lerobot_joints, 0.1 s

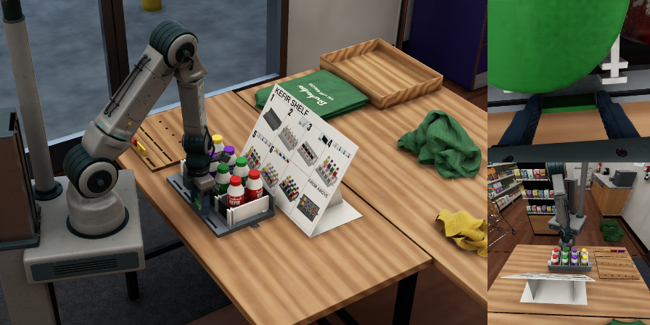R joints -21 37 10 137 -38 9 46, 353 164 21, 0 0 -100, 35 -94 0, 60. Torso joints 567. Base. Camera 150 -1624 1438, 15 80 -58, 98 -19 0
{"j1.pos": -20.6, "j2.pos": 36.7, "j3.pos": 9.5, "j4.pos": 136.7, "j5.pos": -38.5, "j6.pos": 9.1, "j7.pos": 45.9, "grip.pos": 55, "t1.pos": 566.6, "forward.pos": 0.0, "left.pos": 0.0, "turn_left.pos": 0.0}

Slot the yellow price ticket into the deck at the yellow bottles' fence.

{"j1.pos": -16.2, "j2.pos": 32.5, "j3.pos": 15.2, "j4.pos": 137.3, "j5.pos": -35.9, "j6.pos": 13.8, "j7.pos": 43.8, "grip.pos": 55, "t1.pos": 566.6, "forward.pos": 0.1, "left.pos": 0.0, "turn_left.pos": 0.0}
